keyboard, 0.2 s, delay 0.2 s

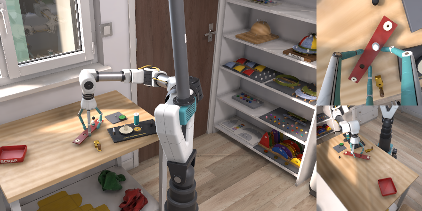R -368 1051 1614, -5 100 2, 92 6 -38, 68, tips 0 -27 202, 39 26 200, -39 26 200. Base. Camera 1854, 0 49 87, 100 -1 0

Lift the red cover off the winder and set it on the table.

> f1 x2 thumb 0 -6 1 index 1 3 0 middle -1 2 0
